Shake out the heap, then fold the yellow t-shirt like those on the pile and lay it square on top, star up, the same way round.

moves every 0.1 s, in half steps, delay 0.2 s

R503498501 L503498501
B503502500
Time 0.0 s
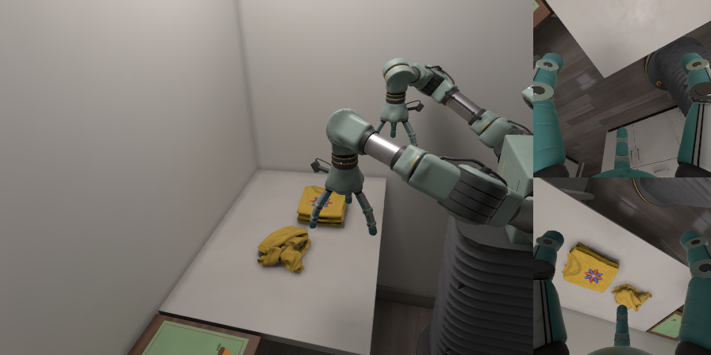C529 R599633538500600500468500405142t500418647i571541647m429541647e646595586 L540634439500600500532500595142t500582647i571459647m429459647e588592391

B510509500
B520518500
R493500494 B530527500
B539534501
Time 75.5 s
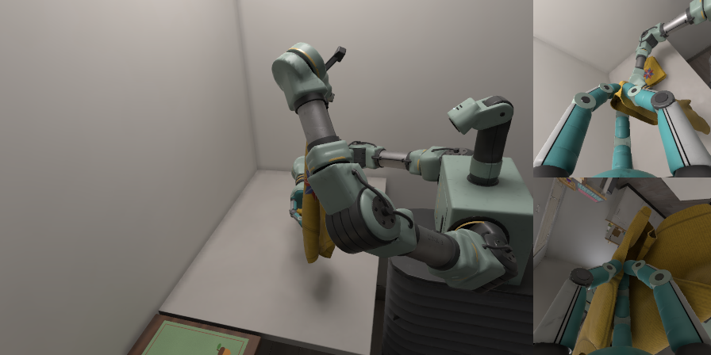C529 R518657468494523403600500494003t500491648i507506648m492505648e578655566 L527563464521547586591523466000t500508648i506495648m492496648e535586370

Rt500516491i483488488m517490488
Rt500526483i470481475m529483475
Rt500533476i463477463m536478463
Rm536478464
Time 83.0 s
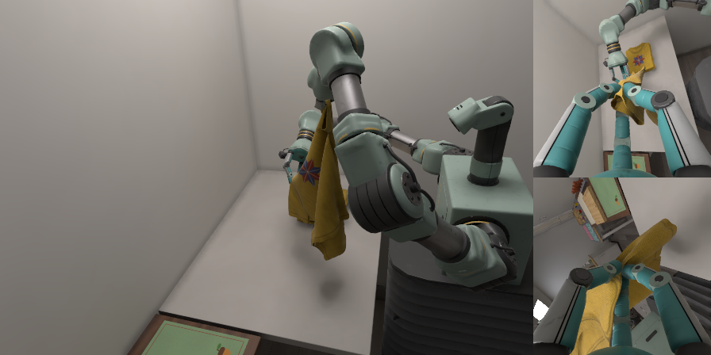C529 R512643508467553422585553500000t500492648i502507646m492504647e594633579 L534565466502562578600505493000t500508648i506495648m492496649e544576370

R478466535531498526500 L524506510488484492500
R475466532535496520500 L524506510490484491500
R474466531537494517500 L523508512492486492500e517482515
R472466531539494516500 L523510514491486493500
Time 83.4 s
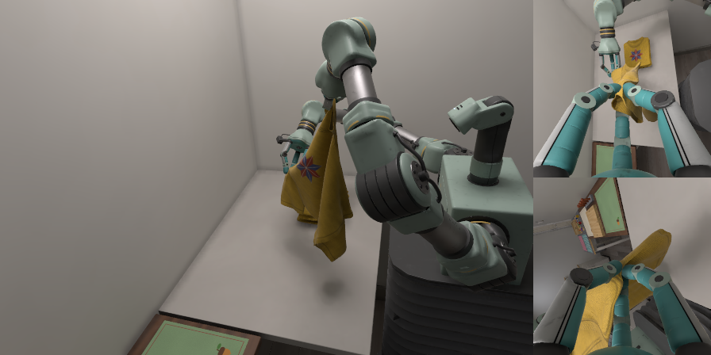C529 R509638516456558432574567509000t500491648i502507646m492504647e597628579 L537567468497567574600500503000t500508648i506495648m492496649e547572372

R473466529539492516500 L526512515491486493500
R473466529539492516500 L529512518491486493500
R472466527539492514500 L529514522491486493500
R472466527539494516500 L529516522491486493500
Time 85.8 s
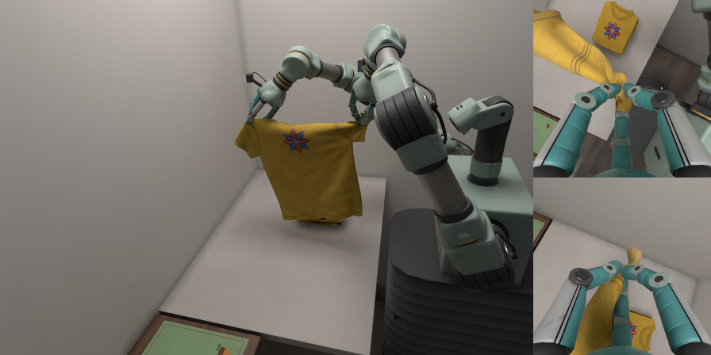C529 R481598534432573508532519593001t500492648i501507646m491504648e583586547 L564593500491590542579481558000t500508647i506495648m493495649e562559408

hold
hold
hold
hold
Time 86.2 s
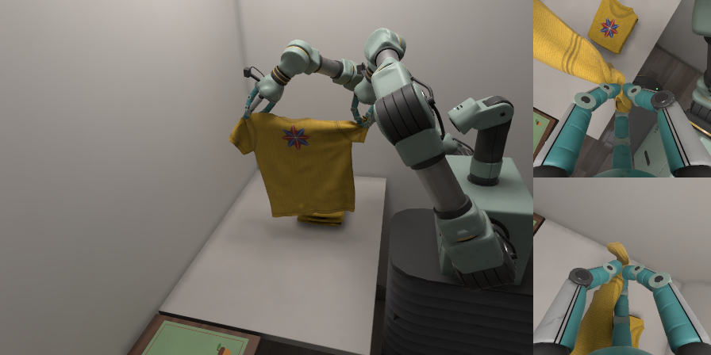C529 R480593533431571513530512595001t500492648i501507646m491504648e582583543 L566596504492591540576480562000t500508647i506495648m493495649e563559413

L502496495
R500498496
hold
L502498495
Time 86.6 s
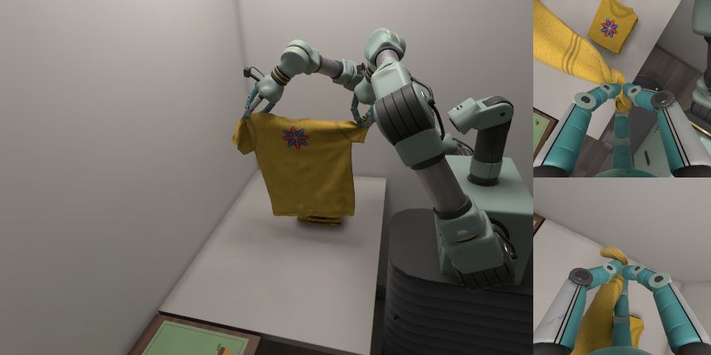C529 R480593533431571513530512595001t500492648i501507646m491504648e582583543 L566596504492591540576480562000t500508647i506495648m493495649e563559413

hold
hold
L503496497499500498500
hold
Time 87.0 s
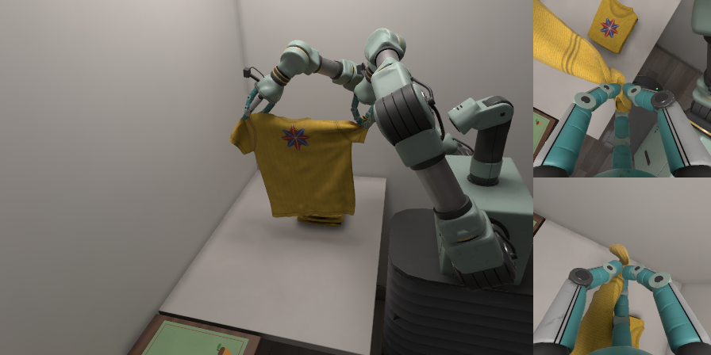C529 R480593533431571513530512595001t500492648i501507646m491504648e581583543 L566596504492591540576480562000t500508647i506495648m493495649e563559413

hold
hold
hold
R503496497
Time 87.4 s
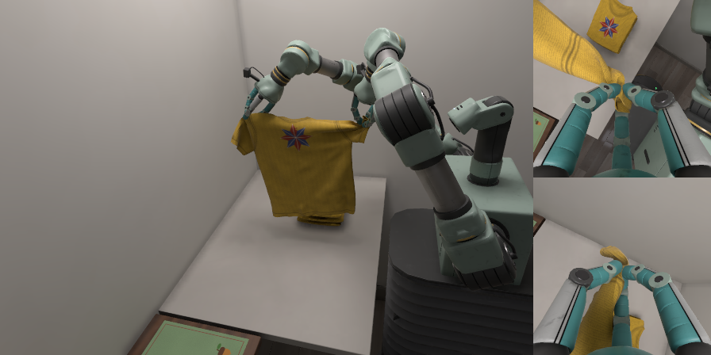C529 R480593533431571513530512595001t500492648i501507646m491504648e581583543 L566596504492592539576480562000t500508647i506495648m493495649e563559413

hold
hold
hold
hold
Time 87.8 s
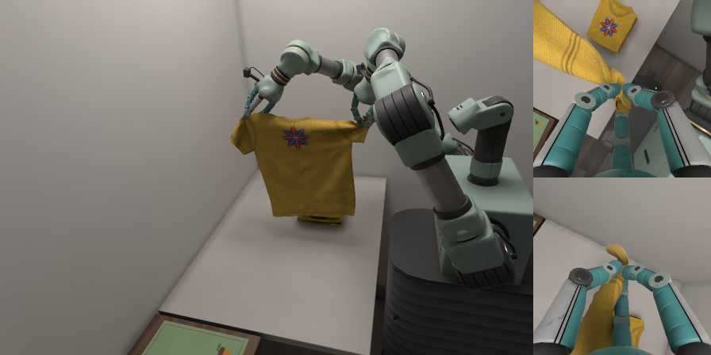C529 R480593533431571513530512595001t500492648i501507646m491504648e581583543 L566596504492592539576480562000t500508647i506495648m493495649e563559413

hold
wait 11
R511506517 L511518517497500499500
R521516534501500497500 L519538535497500497500
R529524548 L526556550493498494500
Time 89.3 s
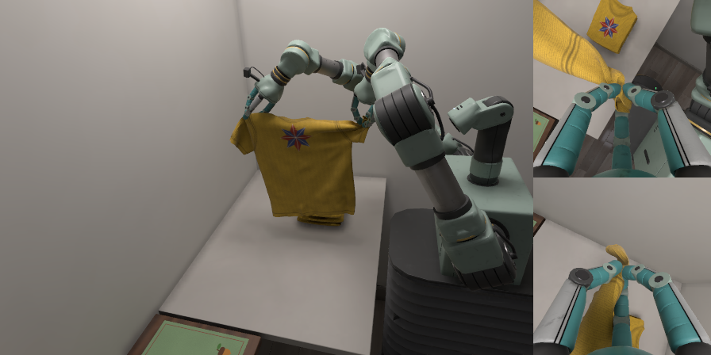C529 R480593533431571513530512595001t500492648i501507646m491504648e581583543 L566596504492592539576480562000t500508647i506495648m493495649e563559413

R529528548501500497500 L526558550493498494500
R526530541501502497500 L522558543491498493500
R524532531503502497500 L518558533491498493500
R520532522 L515560524491498493500
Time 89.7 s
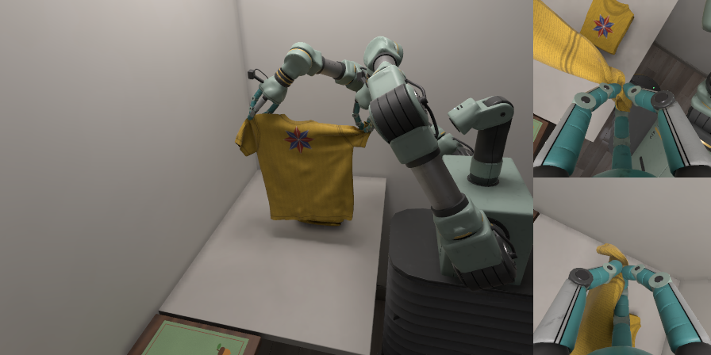C529 R484597540431572513530512595001t500492648i501507646m491504648e585585549 L569604511494593536575480563000t500508647i506495648m493495649e563562421

R517536515503500497500 L512560519493500494500
R514538512502500495500 L512560512492500492500
R509540507 L508560509492498492500
R507540501500500496500 L505560502490498491500
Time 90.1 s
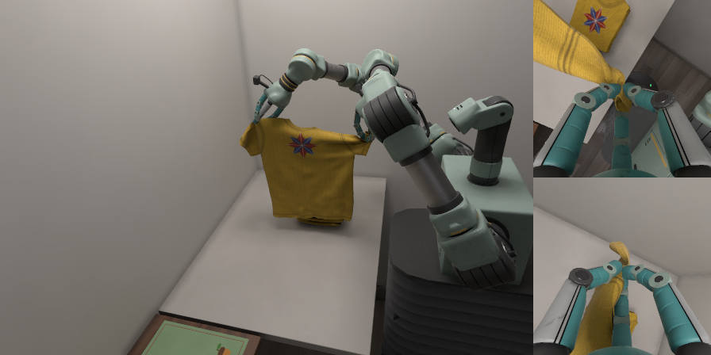C529 R487603545433573514531510595001t500492648i501507646m491504648e589588555 L572615516498595531573481565000t500508647i506495648m493495649e562566429

R502544495500500496500 L502560495490496491500
R497546477498500494500 L495558478491494489500
R489550459497500493500 L489556459493490488500e460518482
R481552439495500493500 L481554439492490486500e451516462
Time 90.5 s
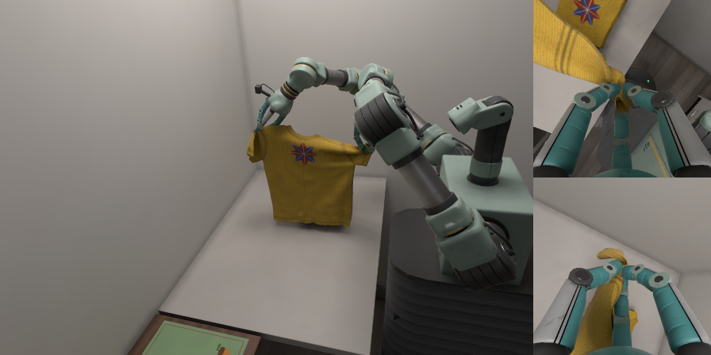C529 R488611546435574515531509595001t500492648i501507646m491504648e589591559 L573626518502597526572481567000t500508647i506495648m493495649e558570433

R475556426494498492500 L475552426492488486500
R476556423495498493500 L474554424491488484500
R479556429495496493500 L479554429489486485500
R480554432495496493500 L480556432487486486500
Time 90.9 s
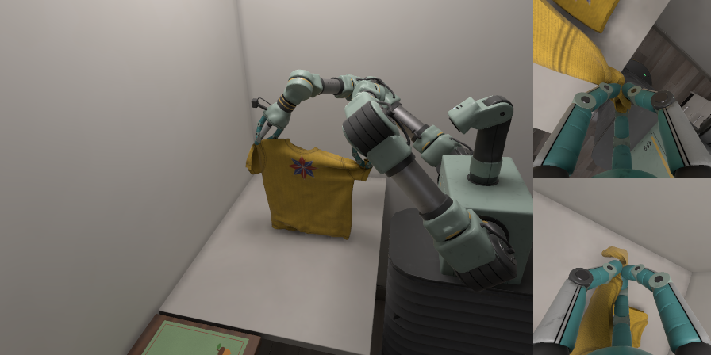C529 R486621538438577513532510594001t500492648i501507646m491504648e585593557 L570636509508597521566479572000t500508647i506495648m493495649e551572428

R482554436493496494500 L482556436486484488500
R481554434494496496500 L479556435486484488500
R478556433494496496500 L478558433486484488500
R478558433496494495500 L478558433487484486500
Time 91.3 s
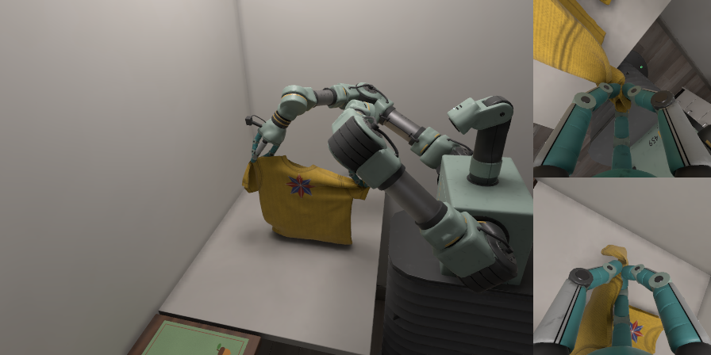C529 R482630527441580509530511595001t500492648i501507646m491504648e578597552 L567645499514598517559478578000t500508647i506495648m493495649e543577420

R478558433496496495500 L478558433487484486500
R481558434494496496500 L479560435488484488500
R481558434 L480560437490484491500e468530461
R482560436494498500500 L482562438491484493500e470530460
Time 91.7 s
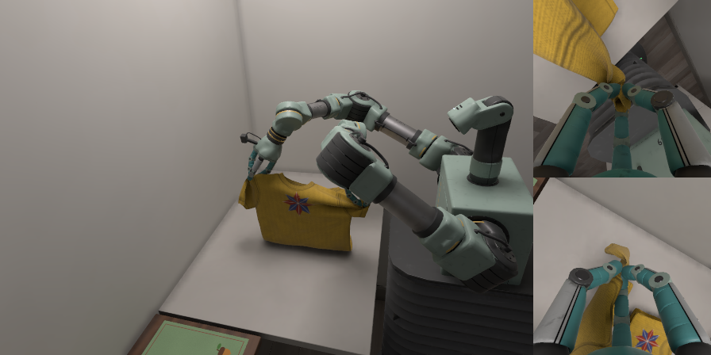C529 R478641515443582505528514595001t500492648i501507646m491504648e571602548 L563656486521597511548480585000t500508647i506495648m493495649e536582414

R482560436494498500500 L482564438492484492500e472532460
R481560439494496500500 L482566438492484492500
R481562439494498500500 L481566439492484492500
R481560439494498502500 L481564441492484492500
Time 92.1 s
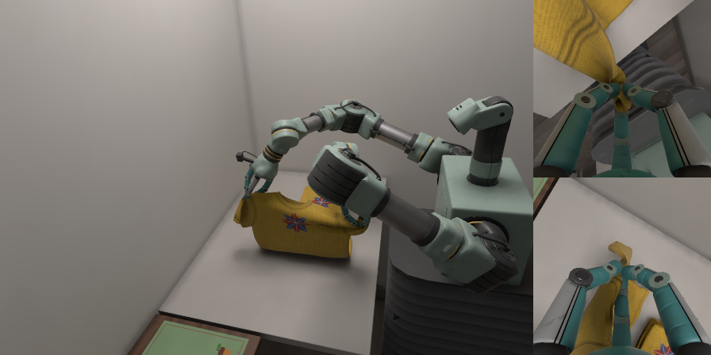C529 R474652503444583501527517595001t500492648i501507646m491504648e565608543 L559667476525596507539483590000t500508647i506495648m493495649e530587406

R481560439494498502500 L482564442492484492500
R483560440494498502500 L485562443492484492500
R484560442494498500500 L484560446492484492500
R485560443494498500500 L484556448492484492500
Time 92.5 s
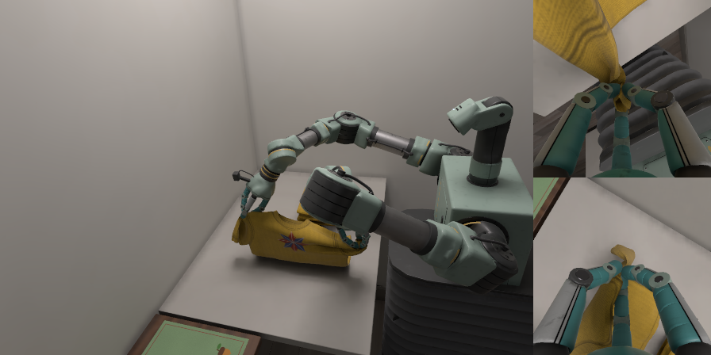C529 R471662494444583498525520595001t500492648i501507646m491504648e560615538 L556677467529596506531485594000t500508647i506495648m493495648e526593399

R482558442494498500500 L486554452492484492500
R483558444 L488550455492486492500
R483556444494498502500 L488546457493486494500
R484556446495498504500 L490540461494488496500
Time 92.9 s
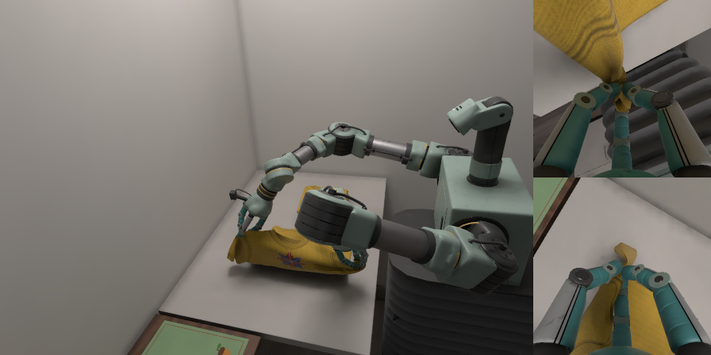C529 R467674483444583494524523594001t500492648i501507646m491504648e555622531 L553689456534594505520488597000t500508647i506495648m494495648e522600392

R484554448493498505500 L491536463495488498500e493520479
R487554449494498507500 L492534466495488498500
R488554451 L491532469496490500500
R486554452496498506500 L492530471496490500500e492530475
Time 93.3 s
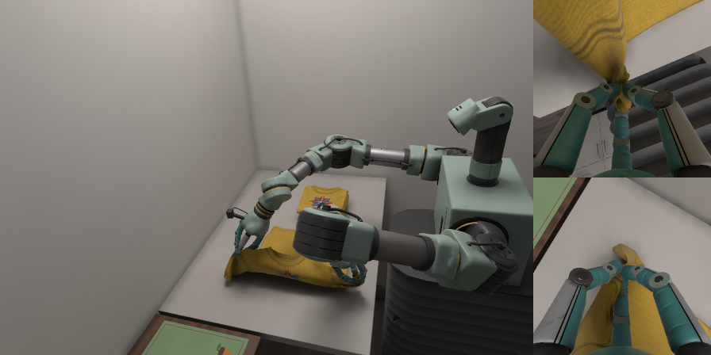C529 R464684473443582491523527594001t500492648i501507646m491504648e551630524 L550697449536593504512491599000t500508647i506495648m494495648e520605387

R487550453496500506500 L493526473496490500500e491538469
R487550453494500507500 L495524474496490500500e490542467
R488548457494500507500 L494522476496490500500e492536466
R489546459493498505500 L495520478496492502500e494534476
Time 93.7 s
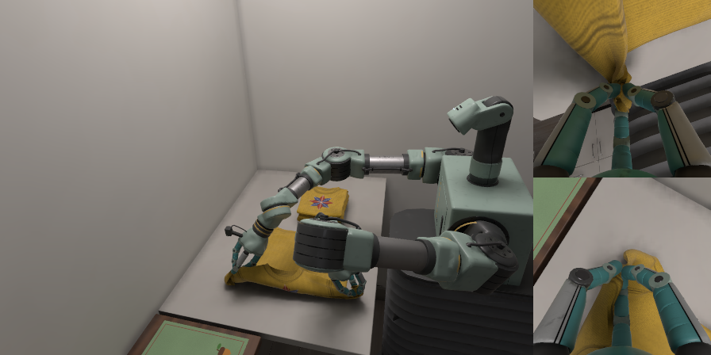C529 R461694464441580488521530593001t500492648i501507646m491504648e549638517 L549703444537593504505493600000t500508647i506495648m494495648e519609383

R490544461496498506500 L496520480496492502500e495530474
R490542461496498506500 L497518482496492500500
R491538463 L497514484496492500500
R494526476497500503500 L499510487
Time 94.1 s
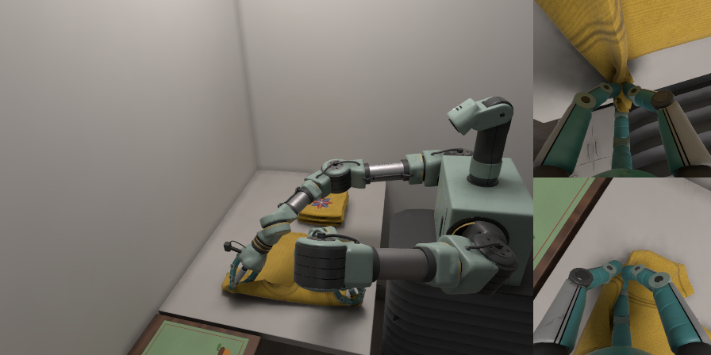C529 R459702457439578485520533592001t500492648i501507646m491504648e548645511 L547706440536593504501495600000t500508647i506495648m494495648e518615378

hold
hold
hold
hold
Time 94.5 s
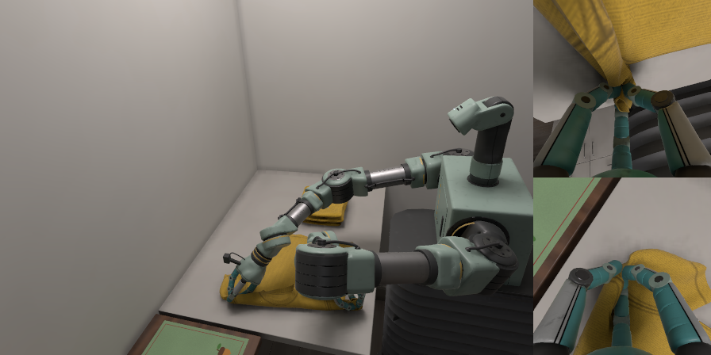C529 R457708452437576484519535592001t500492648i501507646m491504648e548650505 L546708437536593504497497600000t500508647i506495648m494495648e518616376

hold
hold
R502498504
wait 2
R503496501
hold
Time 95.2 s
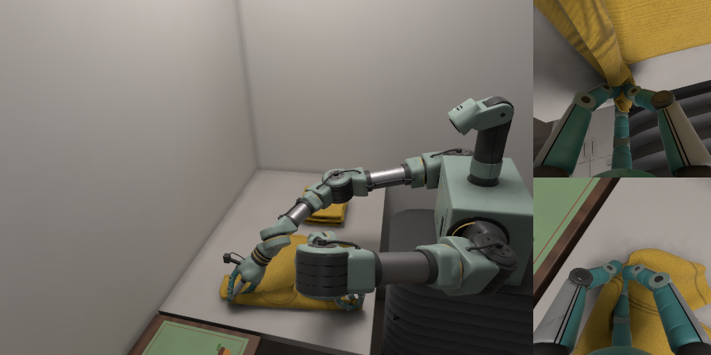C529 R457708452437576484519535592001t500492648i501507646m491504648e548650505 L546708437536593504497497600000t500508647i506495648m494495648e519616376

hold
Rt500529479i472479471m534481468 L503502501500500500500t500472480i466521467m535521466
Rt500512490i489489487m518491485 L503498501t500488491i483511485m518511484
R502496499t500492498i511502499m496503497 L504492500t500509498i506498497m495498496
R501494497t500485499i519507501m488508499 L506488500t500516500i515493499m486493499
R503492497t500483501i522508503m486510501 L508486499t500517501i516491500m485491499
R503490497t500489501i514505503 L508488499t500511501i516491501m488493501
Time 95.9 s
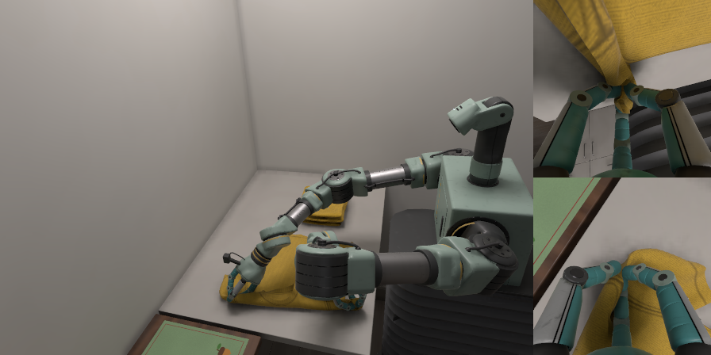C529 R457708452437576484519535592004t500488645i505507643m490504645e548650506 L546708437536593504497497600005t500512645i508495645m491495646e519616375

R505492496t500497500i505501501m492506501 L508490499t500503500i507496500m495497500
R502492495t500501500m493504501 L509490501t500499500i501500501
R502494495m494503502 L508492499i498501501
R502492495 L508492499i497501500m501501500
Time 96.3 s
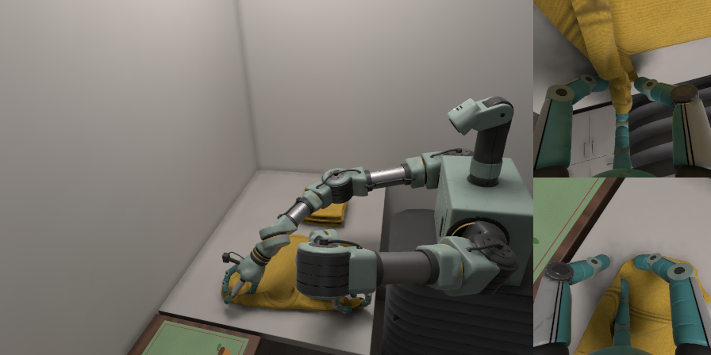C529 R456707451437576484519535592033t500474646i521513647m480512645e548650505 L548706437536593504497497600036t500526647i524486646m478487646e519615375

R502492495 L506492500i498501500
R502492495 L504492500
R500492496m498500501 L503492501
R501492497 L503492501
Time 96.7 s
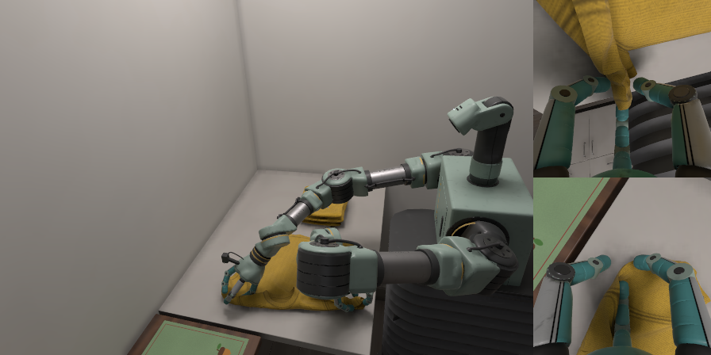C529 R456706450437576484519535592035t500476646i521513647m477514647e548649504 L548705437536593504497497600033t500524647i521488647m479488646e519614374

R501492497m500499500
Rm502498499
Rm503498499
Rm503499499
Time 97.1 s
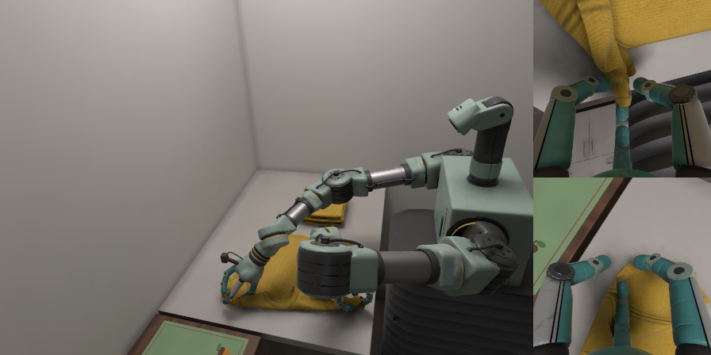C529 R456705449437576484519535592035t500476646i521513647m475514648e548649503 L548704436536593504497497600033t500524647i521488647m479488646e520614374

Rm502499500
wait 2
R505496502 L503498503
L502498506
hold
R505498502
